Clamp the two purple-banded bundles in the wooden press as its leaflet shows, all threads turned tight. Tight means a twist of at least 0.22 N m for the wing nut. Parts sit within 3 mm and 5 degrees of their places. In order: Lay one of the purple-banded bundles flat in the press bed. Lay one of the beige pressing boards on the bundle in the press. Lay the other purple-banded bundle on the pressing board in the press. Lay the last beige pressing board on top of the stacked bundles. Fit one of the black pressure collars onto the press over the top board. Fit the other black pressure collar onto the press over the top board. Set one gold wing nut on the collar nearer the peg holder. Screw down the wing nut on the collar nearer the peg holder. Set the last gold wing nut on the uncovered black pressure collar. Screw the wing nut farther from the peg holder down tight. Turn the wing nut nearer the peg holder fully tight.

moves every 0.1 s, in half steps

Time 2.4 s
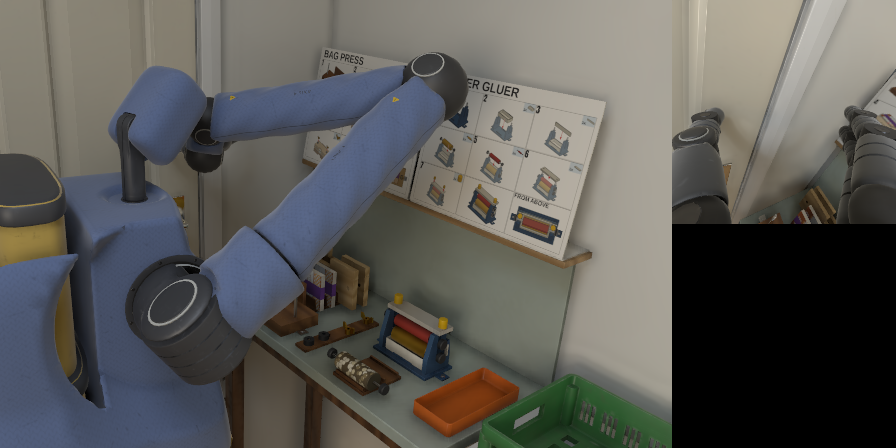C520 R427595651485507599594471517152t500408677i515590678m485590678e542545551

R496500501
Rt500498499i500503499m500503499
Rt500490494i500510495m500510495
Rt500481487i500520488m500520488
Rt500477483i500522486m500522486
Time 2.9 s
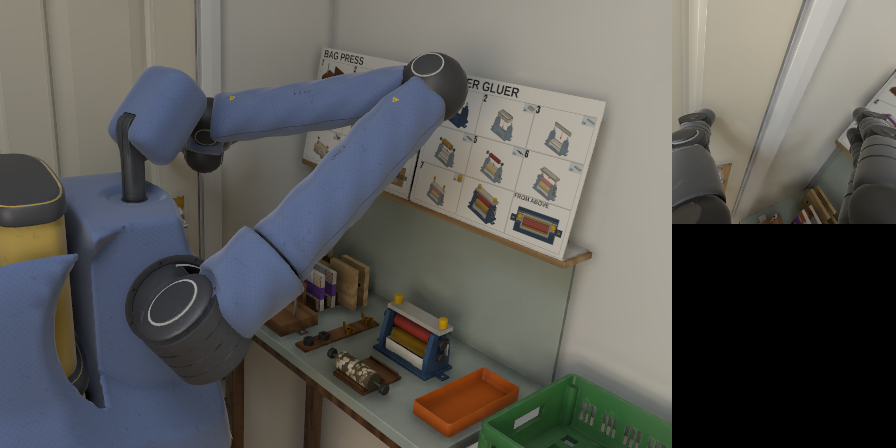C520 R427595651485507599594472517152t500395668i515603671m485603671e542545551

Rt500481485i500519486m500519486
Rt500490491
hold
hold
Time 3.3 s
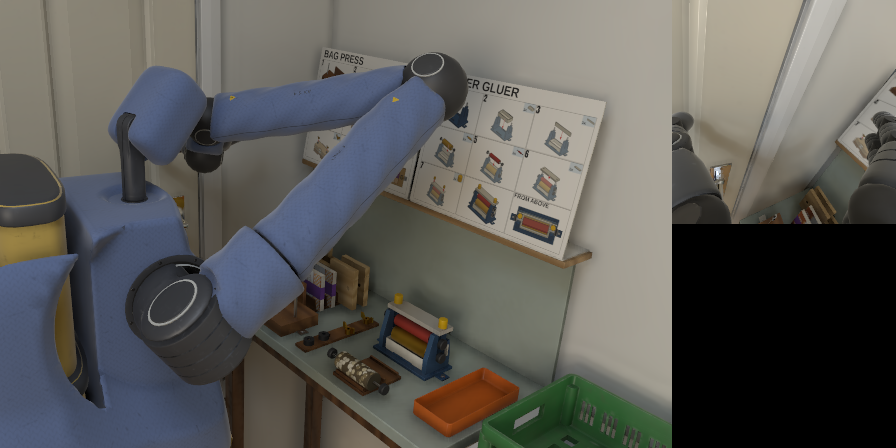C520 R427595651485507599594471517152t500381656i515617661m485617661e542545551

hold
R497496499
R497490499e509498499
R496482501e507490500
R496474501e506480501
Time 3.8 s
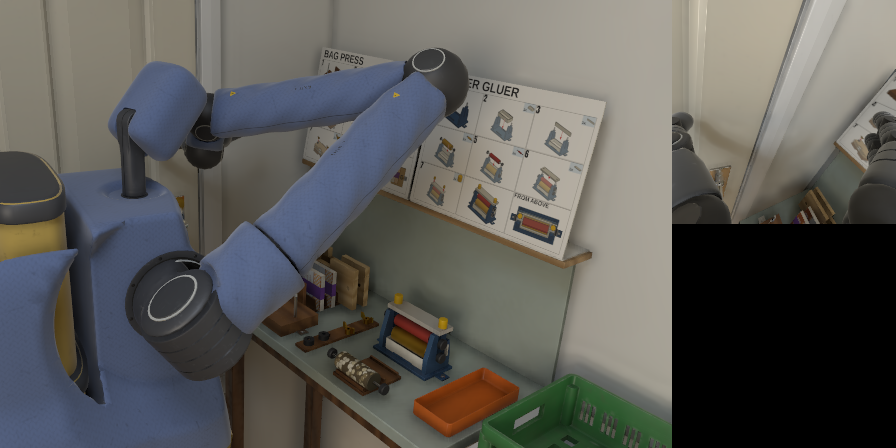C520 R427593651485507599594472517152t500381656i515617661m485617661e542543551

R496466501e507474500
R496456501e509468499
R496450501e509464496
R496446501e508462494
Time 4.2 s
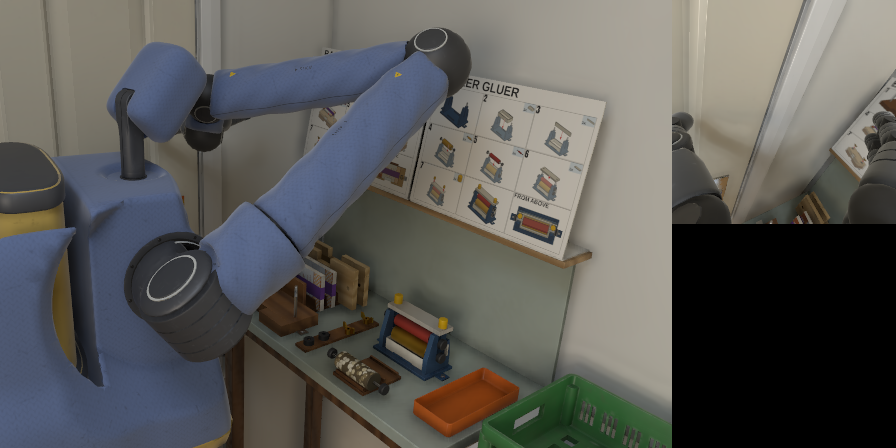C520 R427584651485507599594471517152t500381656i515617661m485617661e542535550

R497454499e508466497
R498458501e509468499
R497460502e508468502
R496458501e507466500
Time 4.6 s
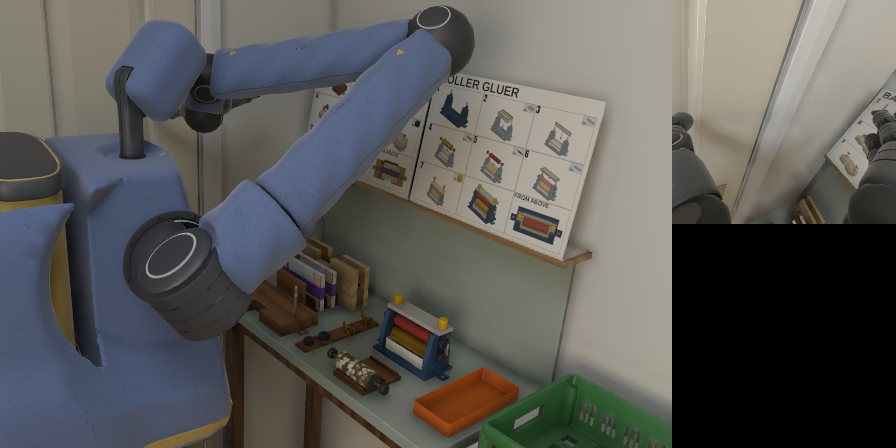C520 R427574652485507599594472517152t500381656i515617661m485617661e542526550

R496456501e507466500
R496458501e507466500
R496458501e507466500
R496460501e507468500
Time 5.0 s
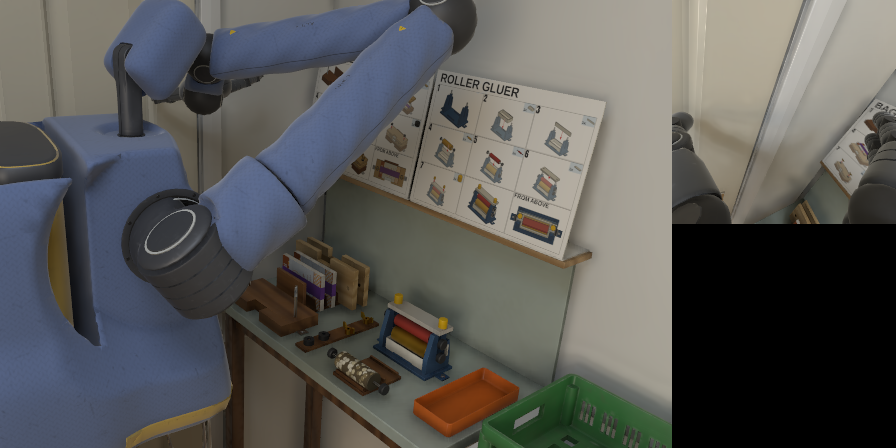C520 R427565652485507599594471517152t500381656i515617661m485617661e542517550

R496458501e507468500
R497460499e508470502
R496458501e509466499
R496458501e507466500
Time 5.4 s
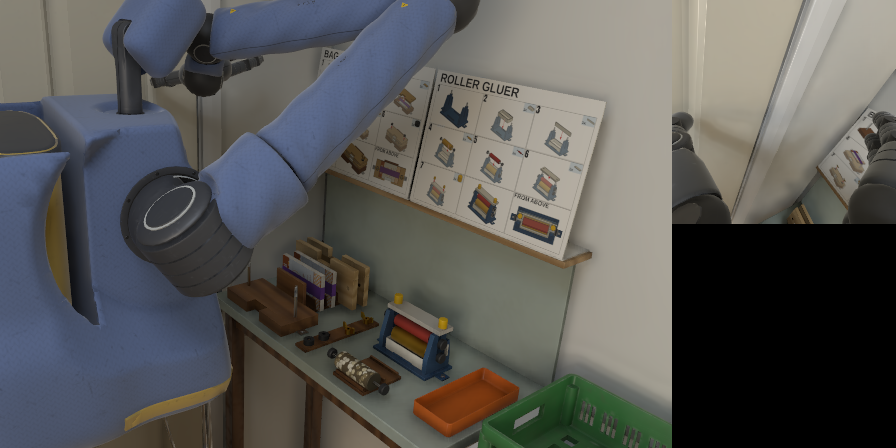C520 R427556652485507599594472517152t500381656i515617661m485617661e542508550

R496456501e507466500
R496458501e508466502
R496458501e507466500
R496460501e507468500
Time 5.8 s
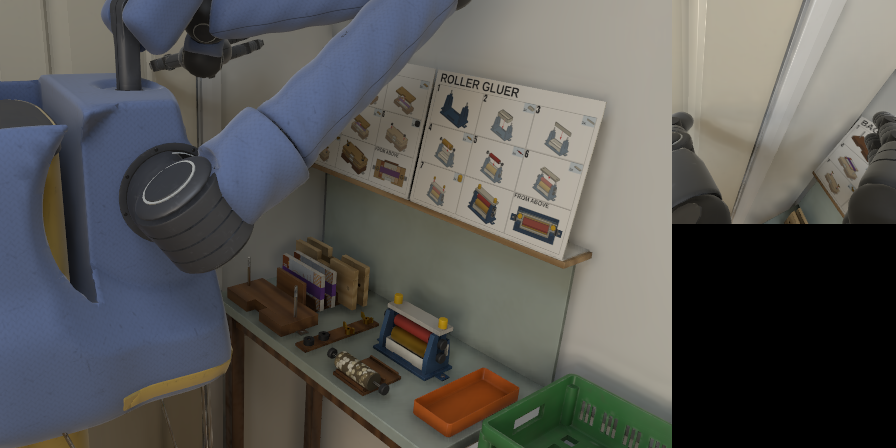C520 R427548652485507599594472517152t500381656i515617661m485617661e542499550

R496458501e509468499
R496456501e509466499
R496458501e508468502
R496458501e508466502
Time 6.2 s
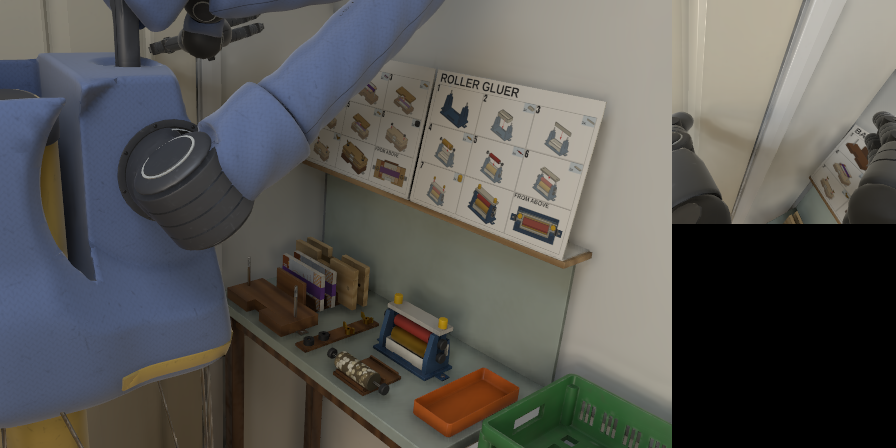C520 R427538651485507599594471517152t500381656i515617661m485617661e542490550

R496456501e509464499
R496454501e509464499
R496454501e509466499
R496456501e507466500
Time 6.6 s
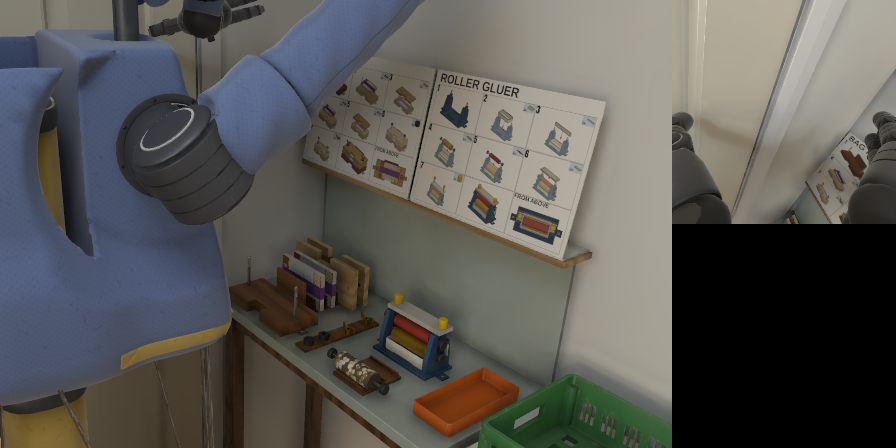C520 R427529652485507599594472517152t500381656i515617661m485617661e542481550

R496462501e508468502
R496470501e507472507
R496478501e507480507
R496486501
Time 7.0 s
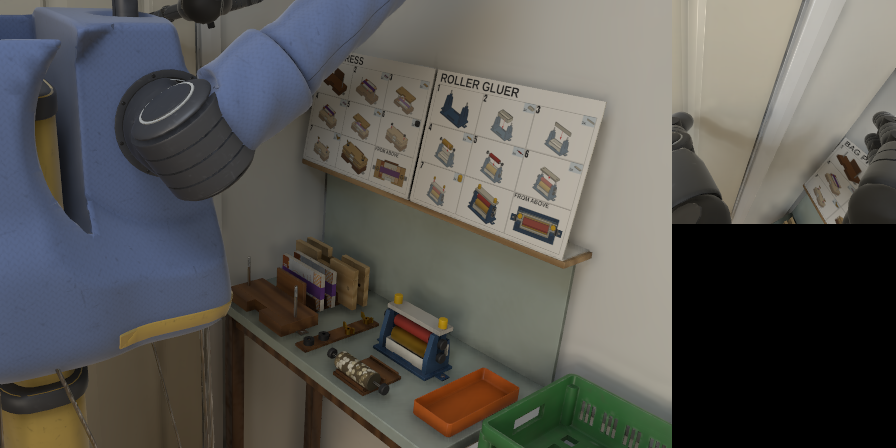C520 R428523652485507599594472517152t500381656i515617661m485617661e542473551

hold
hold
hold
hold
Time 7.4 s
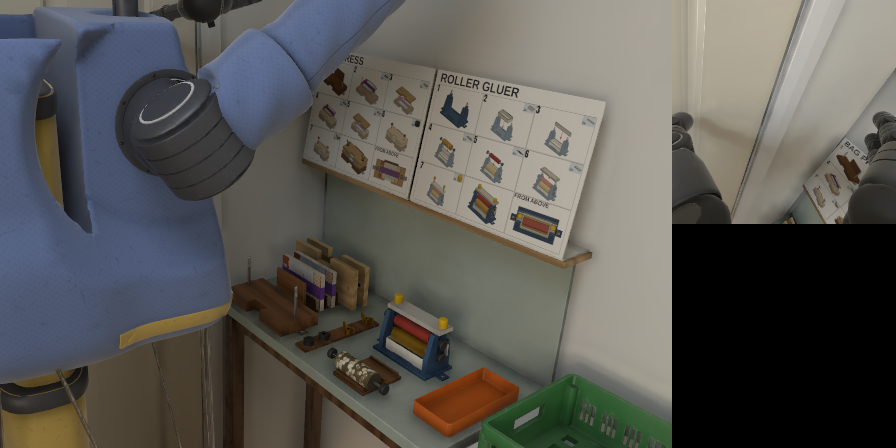C520 R428523651485507599594472517152t500381656i515617661m485617661e542473551

R505508504499502506500t500502502i500498501m500498501
R519524506498504511500t500510509i500489507m500489507
R542546512497506521500t500512510i500488508m500488508
R562566516497508531500t500502502i500499500m500499500
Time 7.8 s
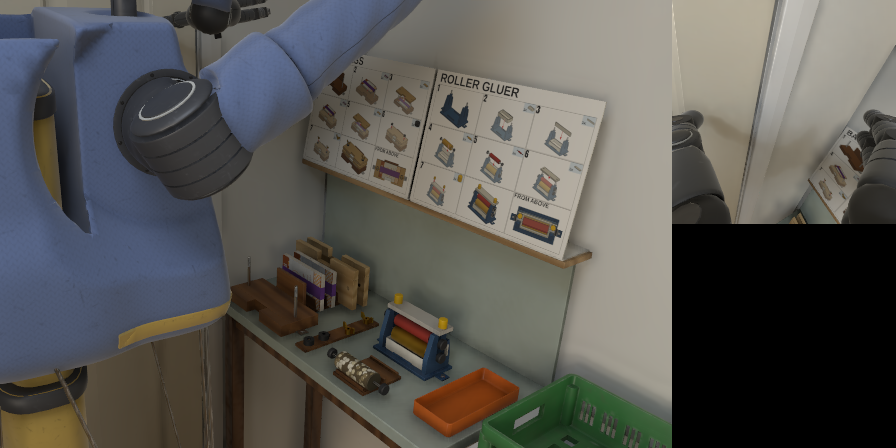C520 R434530653487507599598483514152t500390665i515607667m485607667e547479552

R573576518496510537500t500506504i500495503m500495503
R575580517494512538500t500502502i500497502m500497502e581616488
R568574514494512538500e578616476
R560566510496510534500t500510505i500491505m500491505e575612464
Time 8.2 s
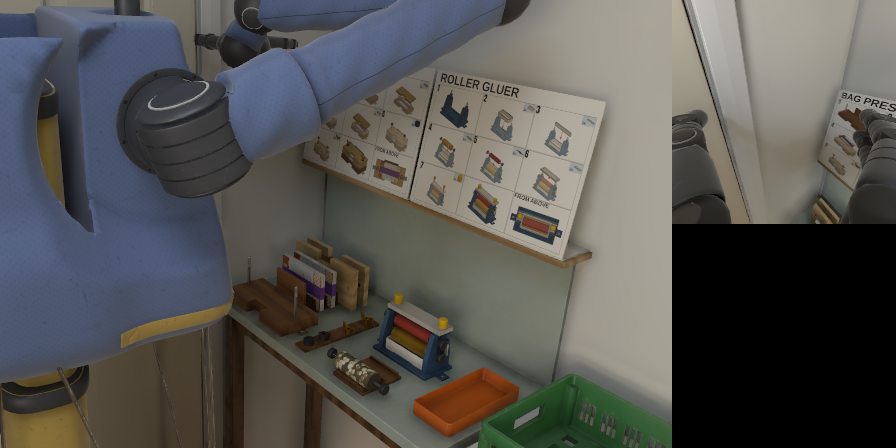C520 R451546657493508599599512506152t500393667i515605669m485605669e563503551

R557566509495510532500t500502501i500499500m500499500e573610450
R555558506497510531500t500506503i500496502m500496502e570630450
R554556504497508531500t500495498i500503499m500503499e572660446
R554556504497508531500t500501500i500498501m500498501e564678442
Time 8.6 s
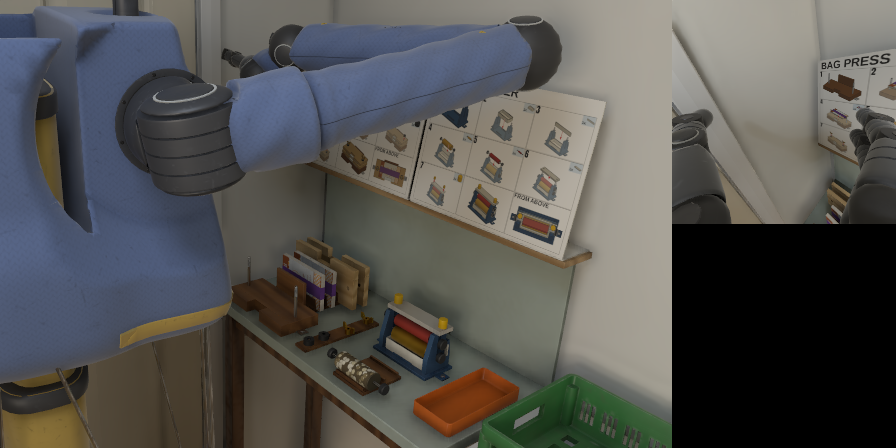C520 R464559658498510600594535498152t500396669i515603670m485603670e576528542

R553554503500510532500t500506503i500494503m500494503e552682438
R552552501501510530500t500499499i500502499m500502499e540676431
R550550499501510530500e528670428
R555554496500510536500
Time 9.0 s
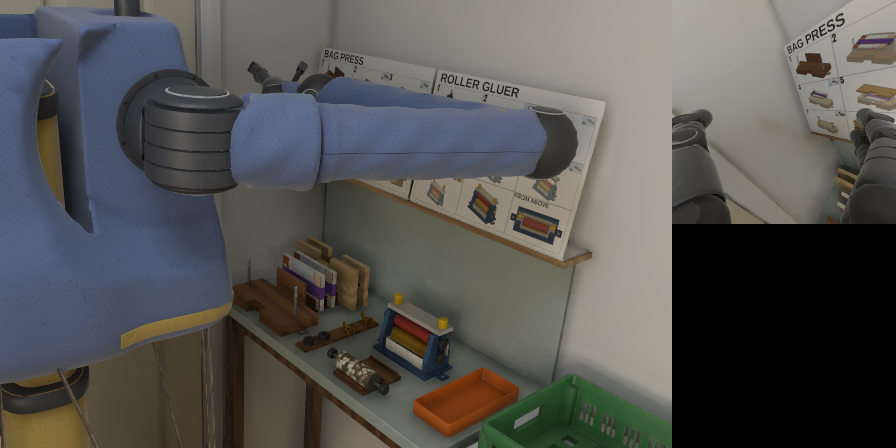C520 R475570658503510599584553492152t500397669i515602670m485602670e585562530

R557554495501510538500t500497499
R565560492504512541500
R570564489504514545500
R577568481505518550500
